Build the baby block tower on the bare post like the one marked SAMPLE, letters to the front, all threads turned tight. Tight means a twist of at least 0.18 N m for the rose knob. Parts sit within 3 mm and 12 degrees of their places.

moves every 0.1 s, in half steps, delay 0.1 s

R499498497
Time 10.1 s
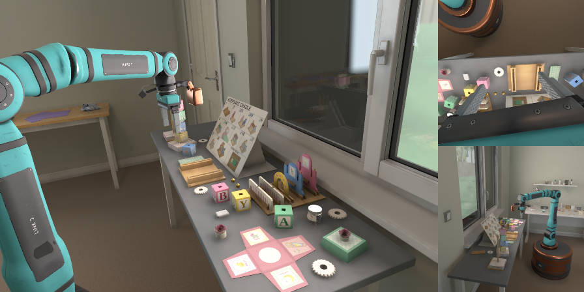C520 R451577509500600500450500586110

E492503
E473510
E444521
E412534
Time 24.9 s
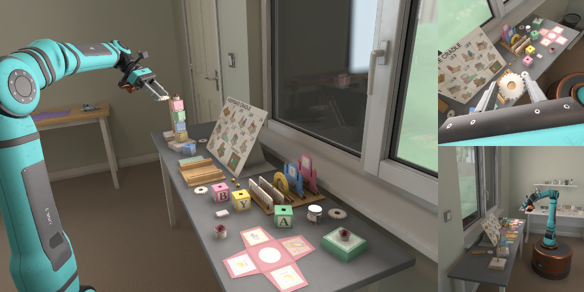C520 R444550523568571482474500403055

hold
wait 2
B501503500
B504510500
B508518500
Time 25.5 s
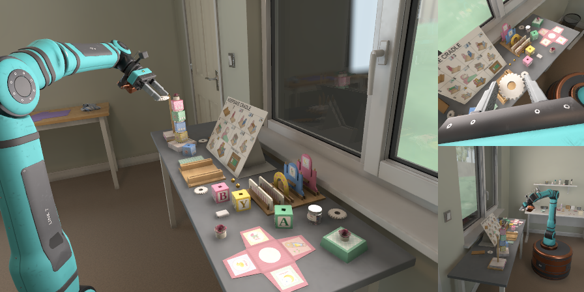C520 R444550523568571482474500403055

B512526500
B515534500
B517541500
B519547500
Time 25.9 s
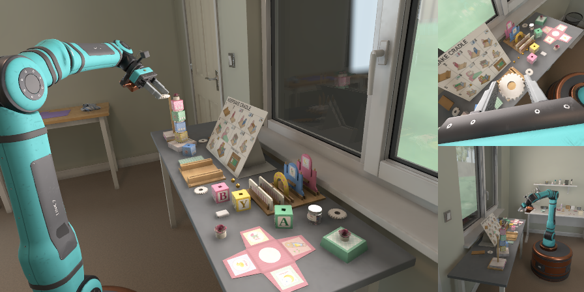C520 R443550535568571482474500403055

B522553500
B524558500
B526561500
B527563500
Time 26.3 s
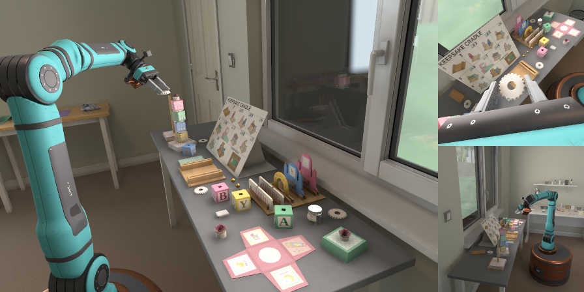C520 R439550559568571482474500403055

B527564501
B527565501
B527564500
B527563500
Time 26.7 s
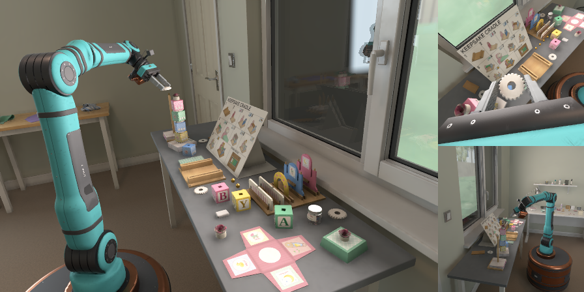C520 R435550589568571482475500403055

B526560500
B524556500
R500496496 B522551500
B519545500
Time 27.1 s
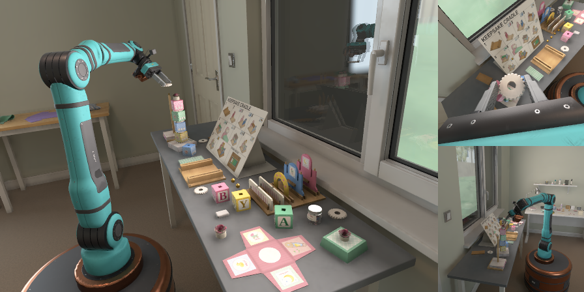C520 R432550617568571482474500403055

B516539500
B513532500
B510524500
B507515500
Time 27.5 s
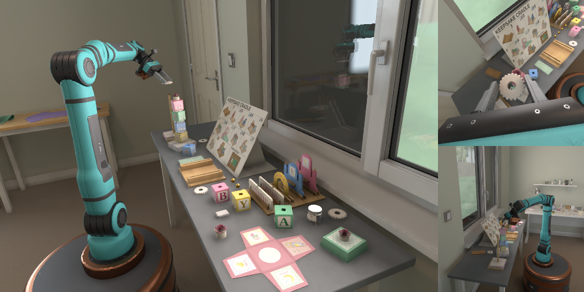C520 R429550635568571482474500403055

B503507500
hold
hold
hold
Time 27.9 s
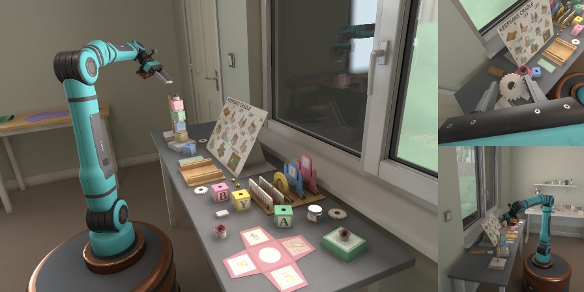C520 R429550640568571482474500403055

hold
R487508505
R472518511
R451534523
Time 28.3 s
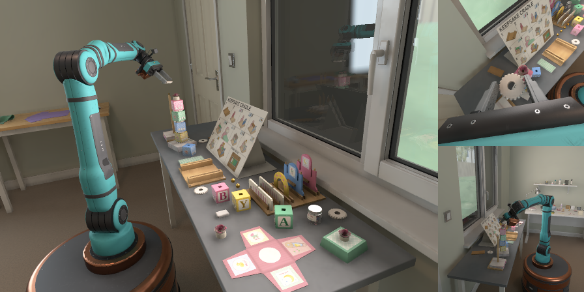C520 R428550640568571482474500403055

R434546534
R425554539
R427554538
R440544528
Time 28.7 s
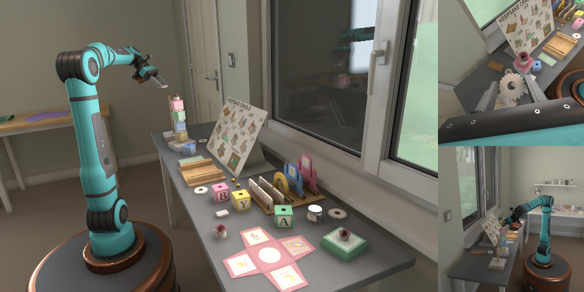C520 R419557645569570482474500403055

R454530521
R475516512
R487506505
hold
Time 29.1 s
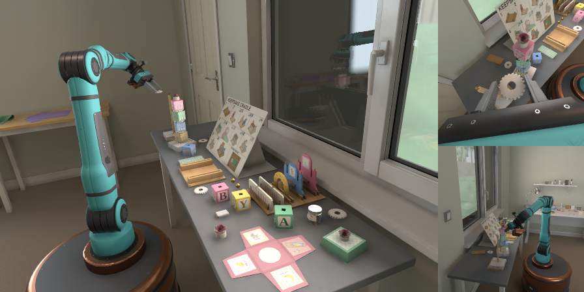C520 R411563650569570482475500403055

hold
hold
R506498511
R517498527
R529498548
